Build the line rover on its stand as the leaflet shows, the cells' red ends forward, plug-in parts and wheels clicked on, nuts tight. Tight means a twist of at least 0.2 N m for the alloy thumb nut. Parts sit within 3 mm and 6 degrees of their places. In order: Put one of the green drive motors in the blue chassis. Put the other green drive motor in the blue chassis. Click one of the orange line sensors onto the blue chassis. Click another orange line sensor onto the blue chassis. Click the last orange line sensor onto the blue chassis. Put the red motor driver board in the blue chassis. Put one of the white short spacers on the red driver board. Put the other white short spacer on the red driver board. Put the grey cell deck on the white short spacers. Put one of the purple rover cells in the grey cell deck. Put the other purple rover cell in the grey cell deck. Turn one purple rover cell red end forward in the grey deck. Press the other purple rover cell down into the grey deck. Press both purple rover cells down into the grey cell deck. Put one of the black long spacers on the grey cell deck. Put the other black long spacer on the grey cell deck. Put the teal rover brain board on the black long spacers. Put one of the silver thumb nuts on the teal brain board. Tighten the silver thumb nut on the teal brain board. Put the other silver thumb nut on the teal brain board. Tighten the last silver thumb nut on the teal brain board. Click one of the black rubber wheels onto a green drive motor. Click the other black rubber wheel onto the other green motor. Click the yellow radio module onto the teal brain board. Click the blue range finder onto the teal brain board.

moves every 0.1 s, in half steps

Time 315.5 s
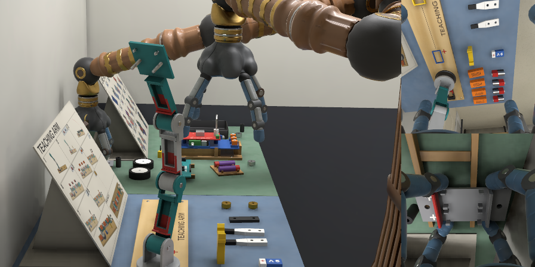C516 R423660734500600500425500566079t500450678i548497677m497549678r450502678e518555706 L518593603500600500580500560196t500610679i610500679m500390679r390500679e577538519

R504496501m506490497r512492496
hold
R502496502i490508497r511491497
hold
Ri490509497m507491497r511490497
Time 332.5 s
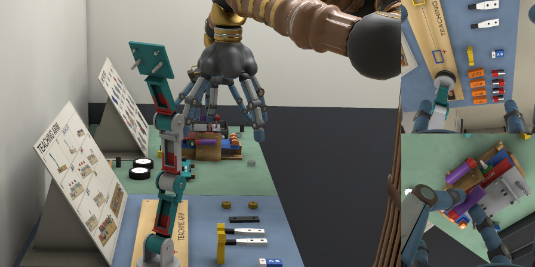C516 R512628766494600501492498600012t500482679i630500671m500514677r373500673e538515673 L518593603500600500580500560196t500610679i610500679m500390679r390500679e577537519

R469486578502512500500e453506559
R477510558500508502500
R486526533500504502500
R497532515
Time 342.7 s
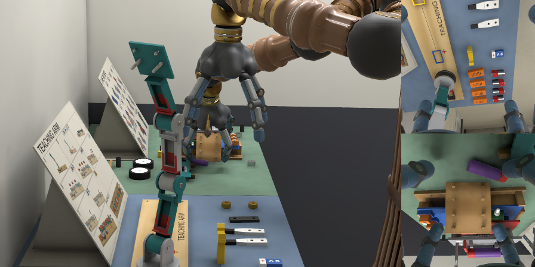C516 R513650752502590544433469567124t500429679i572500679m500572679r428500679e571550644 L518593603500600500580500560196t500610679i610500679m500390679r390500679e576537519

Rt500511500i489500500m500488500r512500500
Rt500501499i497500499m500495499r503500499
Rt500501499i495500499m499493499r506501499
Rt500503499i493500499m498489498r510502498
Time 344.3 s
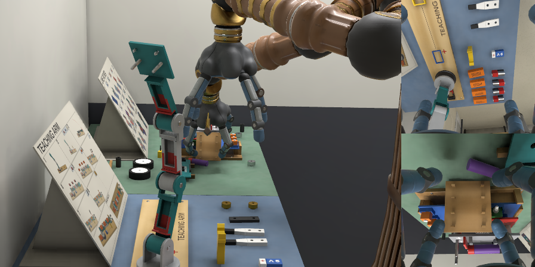C516 R513648751502590544433469567104t500440678i557500677m504564678r436496678e572549644 L518593603500600500580500560196t500610679i610500679m500390679r390500679e576537519

R503474483i499500500e511474492
R504468481496498499500m496493499
R509468476489496498500t500499500i501500500m496494499r506504499
R522472469479490498500t500499501i504500502m495497501r503505501
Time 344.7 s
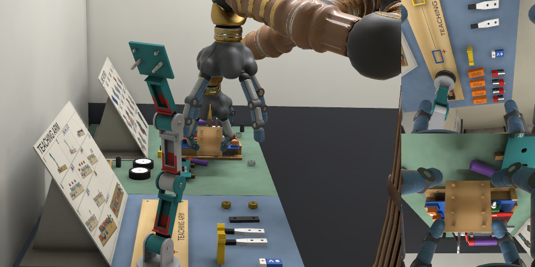C516 R514641745502592538431473567103t500440678i556500678m504563678r437496678e574541642 L518593603500600500580500560196t500610679i610500679m500390679r390500679e576537519

R532478465467486498500m494496501r504505501
R538482464458484496500i503500501r505506501
R536484468456484495500m494493499r507506499
R533486473456484495500e435436544
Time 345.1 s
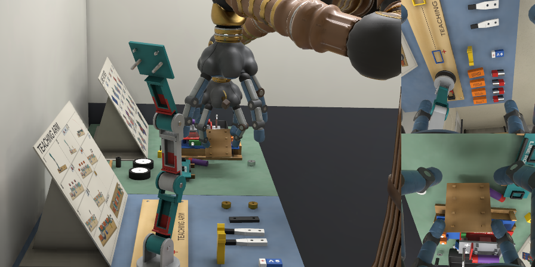C516 R522638736500600509422495563106t500440679i560500679m502565680r435498680e568525646 L518593603500600500580500560196t500610679i610500679m500390679r390500679e576537519

R528488478456486493500m494491499r508506499e422444557
R525490483455488489500m493491499r509507499e410456569
R524492485453490487500m493490498r510507498
R524494485453490489500m493489498r511508498
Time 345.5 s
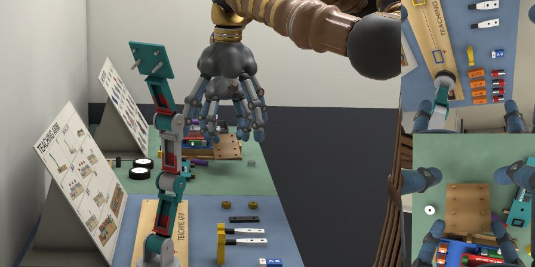C516 R527636730507597476417519553105t500440679i560500679m502565679r435498680e551515660 L518593603500600500580500560196t500610679i610500679m500390679r390500679e576537519

R524494487455490491500m492488498r512508498
R522494487460492492500m492488498
R518496490466494495500m491487498r513509498
R511498496481496496500m491486497r514509497
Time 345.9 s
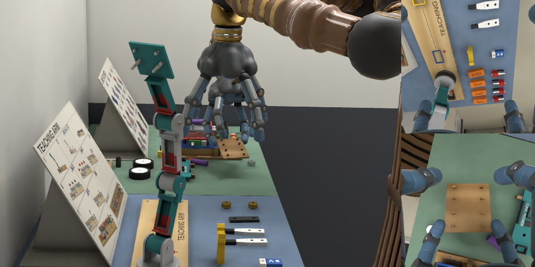C516 R531635726513587452416535540105t500440679i560500679m502564679r436498679e536514675 L518593603500600500580500560196t500610679i610500679m500390679r390500679e577537519

R504498501r514510497
R502498502498500498500m490485497r515510497
Rm490484497r515511497
Rm489484497r516511497
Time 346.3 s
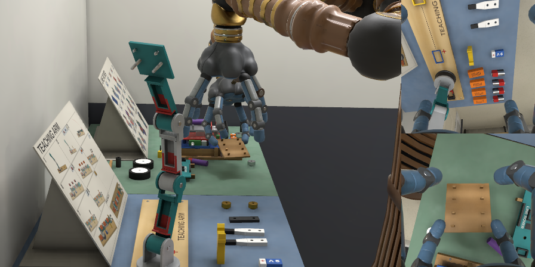C516 R531634725514586450416536540105t500440679i560500679m502564679r436498679e535515676 L518593603500600500580500560196t500610679i610500679m500390679r390500679e577537519

R501508506m489483496r517511496
R502522508r517512496e489516508
R500534510m488482496r518512496e484524513
R498540513m488481496r518513496
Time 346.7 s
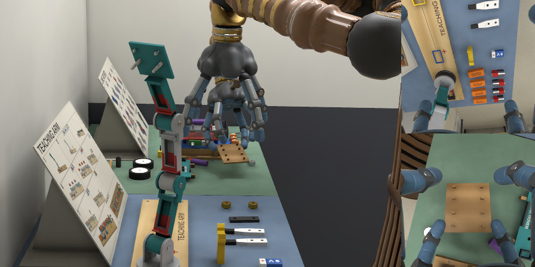C516 R531640727514586450416537540104t500440679i560500679m502564679r436498679e532518678 L518593603500600500580500560196t500610679i610500679m500390679r390500679e576537519

R500540512m487481496r519513496
R500538512m487480496r520514495
R500534510
R502526508502500502500m486479495r521514495
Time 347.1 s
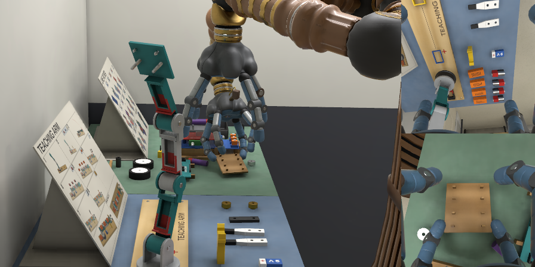C516 R530648729514586450416537540104t500440679i560500679m502564679r436498679e530526681 L518593603500600500580500560196t500610679i610500679m500390679r390500679e577537519

R501520506505500503500m486478495r521515495
R501516504507500503500m485478495r522515495
R502514502507500503500m485477495
R502514502509500504500r523516494
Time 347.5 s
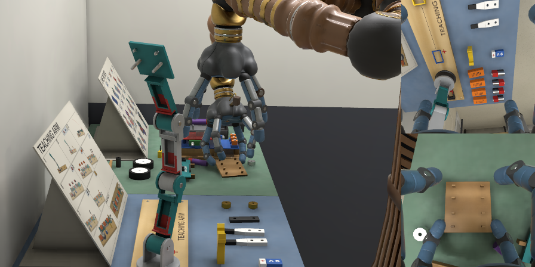C516 R530652729512588454415533541104t500440679i560500679m502564679r436498679e531529679 L518593603500600500580500560196t500610679i610500679m500390679r390500679e577537519

R502514500511500504500m484476494e518498476
R502512500511502504500m484475494r524517494e519498474
R504512499511502504500m483475494e521504473
R504514499511500504500m483474494r525518494
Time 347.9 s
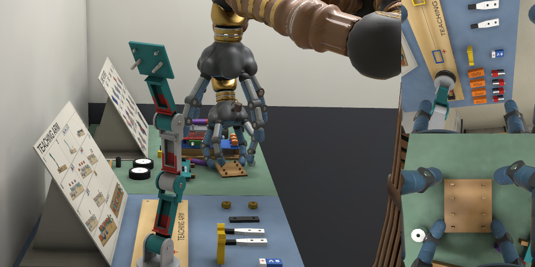C516 R530656729510592462415528544104t500440679i560500679m502564679r437498679e534529674 L518593603500600500580500560196t500610679i610500679m500390679r390500679e576537519

R502512500509500502500t500494500i506500500m482480495r520518495
R502504500504500501500t500491500i510500500m482484495r515519495
Rm481485496r514519496
Rm481486496r513519496
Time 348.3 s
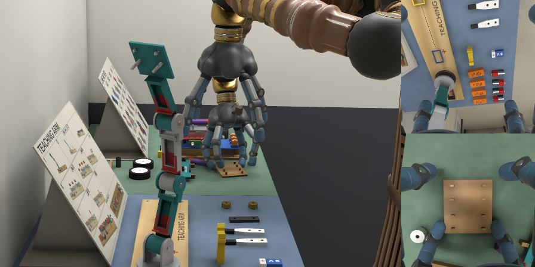C516 R530656729509593465415526545114t500431679i569500679m501565679r435499679e537530671 L518593603500600500580500560196t500610679i610500679m500390679r390500679e576537519

Rm482486496r513519496
Rm482487496r513518496
Rt500496500i503500500m483490497r509518497
Rt500493500i507500500m483494498r505518498
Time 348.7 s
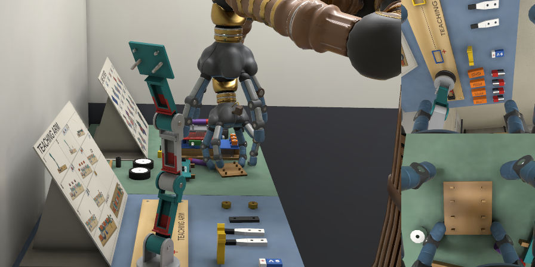C516 R530656729509593465415526545119t500429679i571500679m499567678r432501678e537530671 L518593603500600500580500560196t500610679i610500679m500390679r390500679e576537519

Ri506500500m483496498r504517498
Rm485497499r503516499
Rm486497499r503514499
Rm487497500r502513500
Rm488498500r501512500
Rm489499500r500511500
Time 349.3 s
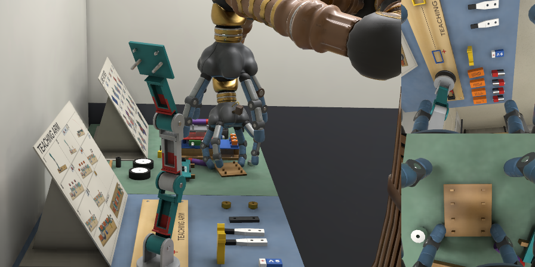C516 R530656729509593465414525545127t500424679i576500679m496571678r429504678e537530670 L518593603500600500580500560196t500610679i610500679m500390679r390500679e576537519

Rm490500500r499510500
Rm491501500r499510500
Rm492502500r498509500
R501504506m492503500r497508501
Rm493504500r496507501
R501504504m494504500r495506501
Rm495504500r494506500
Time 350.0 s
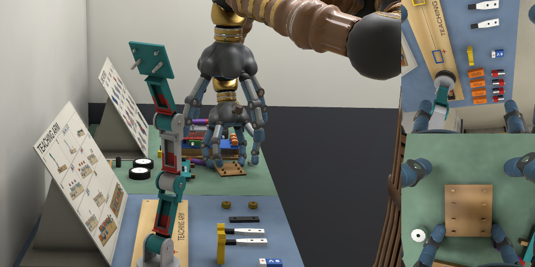C516 R530656729509593466414525545129t500424679i576500679m495573679r429504679e537530670 L518593603500600500580500560196t500610679i610500679m500390679r390500679e576537519

R501504504m496505500r493505500
Rr492504500
R503502504m497506501r491503500
Rm498506501r491502500
Rm499506501r491501500
R501504504m500506500
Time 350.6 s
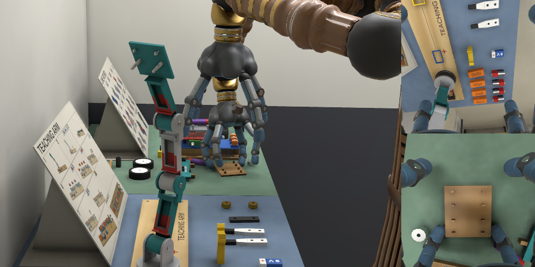C516 R530655729509593466414525545130t500424679i576500679m495574679r425505679e538529670 L518593603500600500580500560196t500610679i610500679m500390679r390500679e576537519

Rm501506500r492500500
Rm501507500r491499500
Rm502507500r491498500
R503500504m503507500r491497500
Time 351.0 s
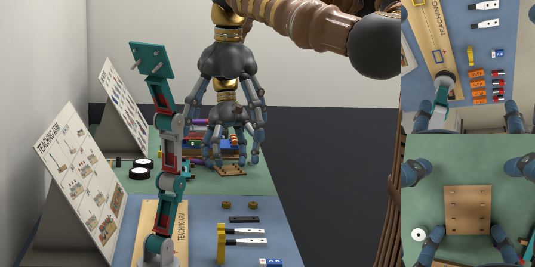C516 R530655729509594466414525545132t500424679i576500679m496576679r424504679e537529670 L518593603500600500580500560196t500610679i610500679m500390679r390500679e576537519

R502496502t500497500i504500500m504511500r488497500
R502494502r490497500
Ri503500500m502502500
Rm501496500r503499500
